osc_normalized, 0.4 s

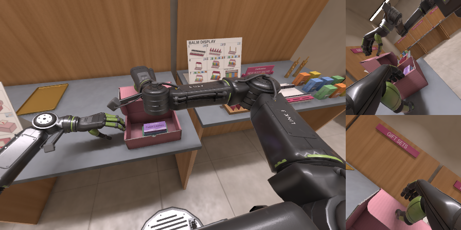R 551 16 1089, 67 12 -73, 72 12 68, 37, tips 16 22 124, 21 73 125, 4 73 125, -12 74 122, -27 76 109. L 471 151 917, 3 -54 -84, -2 84 -54, 71, tips 15 -4 124, 21 -89 125, 4 -91 125, -12 -90 122, -27 -90 109. Base. Camera 97 -17 1357, 68 -16 -71, -23 -97 0

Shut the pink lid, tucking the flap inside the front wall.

[-0.039, 0.007, -0.050, -0.077, 0.436, -0.003, 0.00, -0.004, -0.007, 0.002, 0.000, 0.000, 0.000, 0.000, 0.000, 0.000, 0.000, 0.000, 0.000, 0.000, 0.000, 0.000, 0.002, -0.001, -0.001, 0.000, 0.000, 0.000, -0.17, 0.000, 0.000, 0.000, 0.000, 0.000, 0.000, -0.004, 0.007, -0.001, 0.000, 0.000, 0.000, 0.000, 0.000, 0.000, 0.000, 0.000, 0.000]
